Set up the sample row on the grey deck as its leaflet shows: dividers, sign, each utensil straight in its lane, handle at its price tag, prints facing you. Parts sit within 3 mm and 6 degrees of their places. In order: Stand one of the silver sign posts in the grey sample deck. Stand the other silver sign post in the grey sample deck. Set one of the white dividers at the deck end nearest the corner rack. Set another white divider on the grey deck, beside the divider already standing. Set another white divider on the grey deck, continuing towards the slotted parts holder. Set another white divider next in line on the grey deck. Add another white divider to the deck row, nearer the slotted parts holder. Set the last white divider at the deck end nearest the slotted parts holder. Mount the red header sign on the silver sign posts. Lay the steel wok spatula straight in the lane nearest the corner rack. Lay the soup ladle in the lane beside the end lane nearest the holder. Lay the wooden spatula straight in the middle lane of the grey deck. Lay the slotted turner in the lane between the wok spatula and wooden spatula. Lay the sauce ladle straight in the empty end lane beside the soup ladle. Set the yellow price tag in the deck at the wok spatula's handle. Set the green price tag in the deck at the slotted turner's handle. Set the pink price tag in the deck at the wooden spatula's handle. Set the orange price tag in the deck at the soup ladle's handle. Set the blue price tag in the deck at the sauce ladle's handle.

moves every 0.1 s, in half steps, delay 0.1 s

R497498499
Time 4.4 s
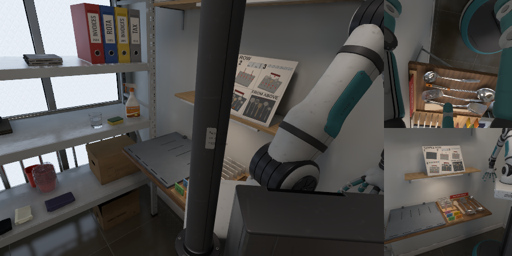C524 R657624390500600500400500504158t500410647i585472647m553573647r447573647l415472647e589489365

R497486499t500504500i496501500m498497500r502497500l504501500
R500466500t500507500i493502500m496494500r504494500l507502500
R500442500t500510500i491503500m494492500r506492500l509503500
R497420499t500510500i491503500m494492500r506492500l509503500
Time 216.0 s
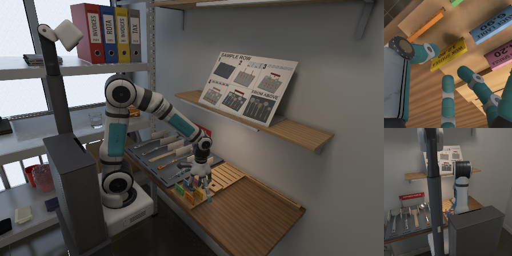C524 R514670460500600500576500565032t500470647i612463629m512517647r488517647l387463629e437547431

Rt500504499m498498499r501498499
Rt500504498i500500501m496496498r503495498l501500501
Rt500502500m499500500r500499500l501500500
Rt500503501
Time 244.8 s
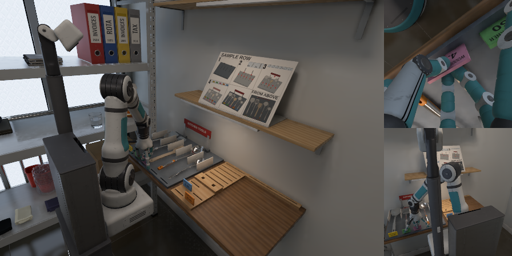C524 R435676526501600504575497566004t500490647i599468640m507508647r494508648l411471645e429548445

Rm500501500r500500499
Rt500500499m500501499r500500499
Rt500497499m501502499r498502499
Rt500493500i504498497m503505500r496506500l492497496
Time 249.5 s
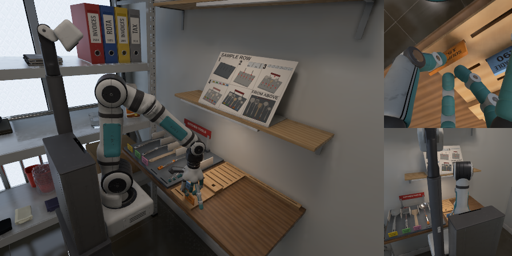C524 R504673451496600497575505566018t500483646i613463629m510513646r490514647l387463629e431547429

R499518497
hold
R498498499
Rt500501500m499499500r501498499
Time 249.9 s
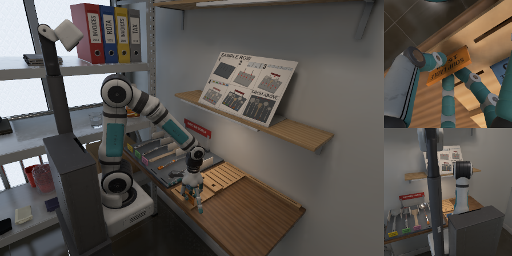C524 R504677451496600497575505566018t500483646i613463629m510513646r490514647l387463629e434547430

Rt500504500m497497500r503495499
Rt500504500r503495500
Rt500505500m497496500
Rt500504500m497496500r503496500
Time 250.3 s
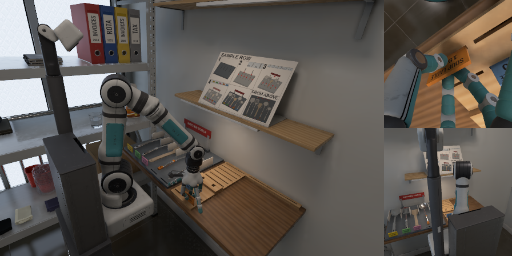C524 R504677451496600497575505566012t500486646i613463629m508511647r492511647l387463629e434547430

Rt500504500m497496500r503495500
Rt500505500m496495500r504495501
Rt500499500m495494502r501499499
Rt500504497m497496497r504496496l501500501
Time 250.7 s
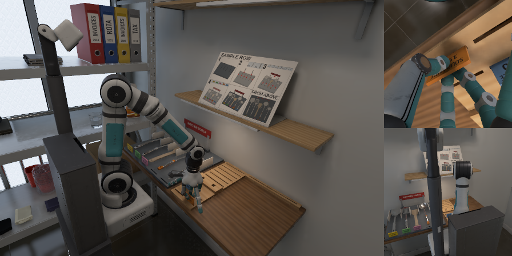C524 R504677451496600497575505566005t500490648i613463629m507508649r493508649l387463629e434547430

Rt500509494i497501503m494493492r507492493l504501504
Rt500514492i494502506m492490489r509489492l506502505
Ri493502506m491490490r509489492l506502505
Ri493502506l506502505
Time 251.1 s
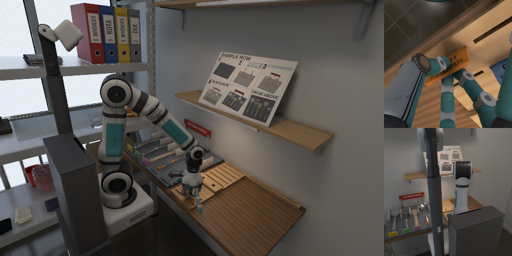C524 R504677451496600497575505566003t500491646i609464633m506507648r494507647l392465633e434547430

Ri494502505l506502505
Ri494502505l506502505
Rl506502504
hold
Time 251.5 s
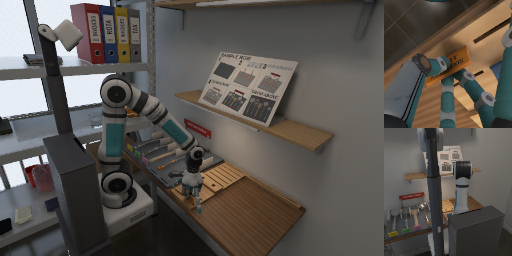C524 R504677451496600497575505566002t500491646i602467639m506507647r494507647l398467639e434547430

R500496500
R497476501m492490492l504502502
R489458508l505502503
R464458532l505502503
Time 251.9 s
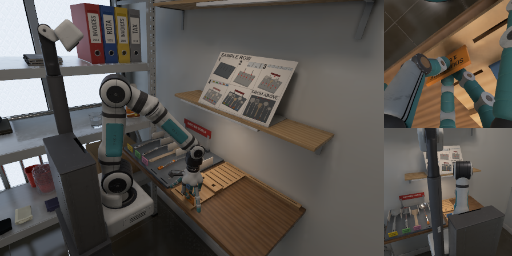C524 R504675451496600497575505566002t500491646i600467640m506507647r494507647l403468641e432547430

R437470559l505501502
R422484578
R417494587l503501501
R416500589
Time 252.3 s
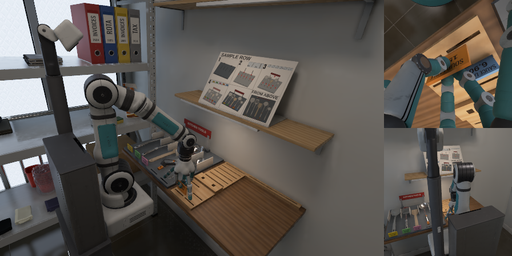C524 R492669463497600496575505566002t500491646i600467640m506507647r494507647l409470644e422547425

R416500589
R417500591
R417500591m492491493r509488491
R423502585
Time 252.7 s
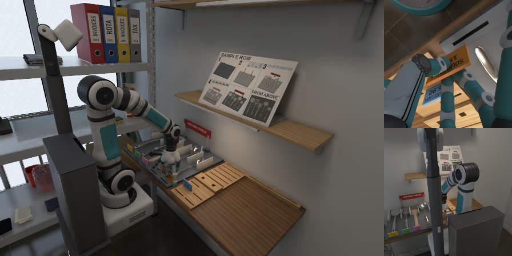C524 R472669485497600496575505566002t500491646i600467640m506507647r494507647l410471645e423547422

R431504578
R445508570
R458512559
R468512549
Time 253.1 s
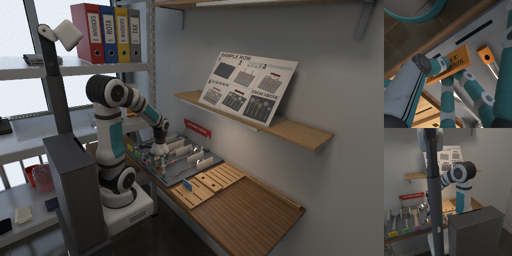C524 R458670501497600496575505566002t500491646i600467640m506507647r494507647l410471645e428547430

R475512541
R486508524
hold
hold
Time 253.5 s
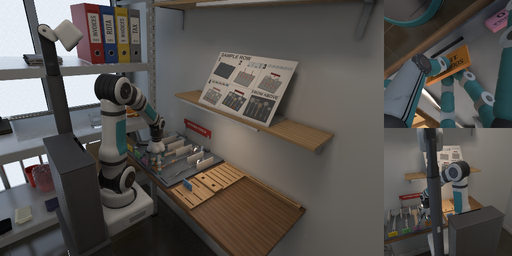C524 R453672509496600496575505566002t500491646i600467640m506507647r494507647l410471645e430547435

hold
hold
R493504492500500496500
R489512487498498492500
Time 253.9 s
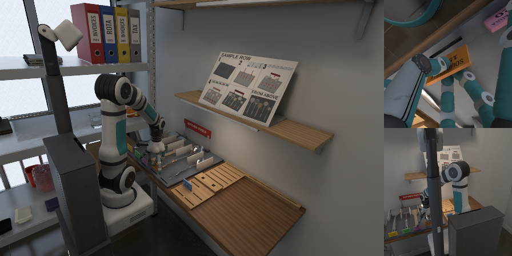C524 R453672509497600497575505566002t500491646i600467640m506507647r494507647l410471645e430547434

R491514488
R497516494
R501516498
R501516498t500509495m494494495r507491493
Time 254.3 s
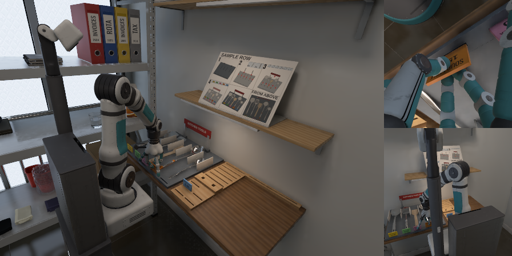C524 R452676507500600496575503566002t500491646i600467640m506507647r494507647l410471645e430547436

R501510498t500503498m498498498r502497498
Rt500499500m500501500r500501500
hold
Rt500499500m500500499r499500500
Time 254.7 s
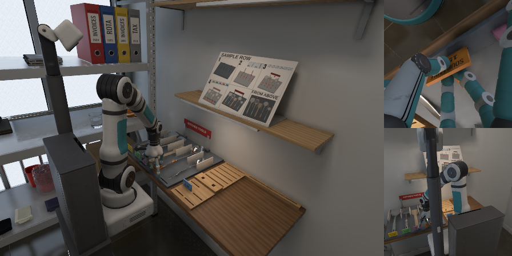C524 R452678507500600496575503566006t500489647i600467640m507508648r494508648l410471645e430547437

Rm500500499r499500500
Rt500497500m501502500r498502500
Rt500493499i504499497m503505500r496506499l492498496
Rt500494500i507498495r497505499l485495491
Rt500497500i510497492l484495490
Ri508497493l486495490
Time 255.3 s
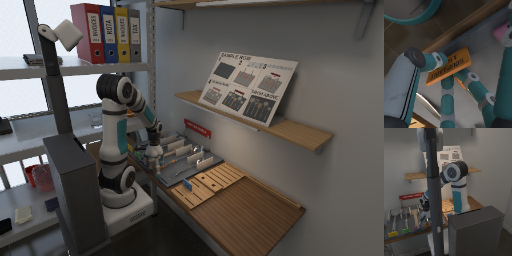C524 R452678507500600496575503566016t500483646i604466637m510512647r490512647l403469641e430547437

Ri504499496m500501500r500501500l491497493
Ri504499497l494498495
Ri504499496
Ri504499496
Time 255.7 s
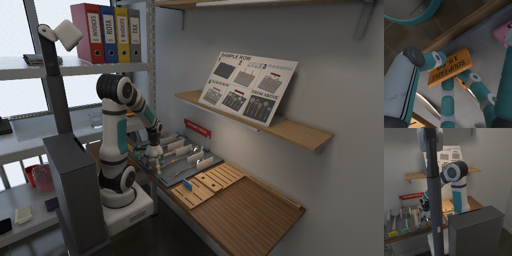C524 R452678507500600496575503566019t500482646i610464632m510514647r490514647l388464630e430547437

R501494498i504499496
R501472498i503499497
R506450497i502499498
R537448484501500498500i502499498
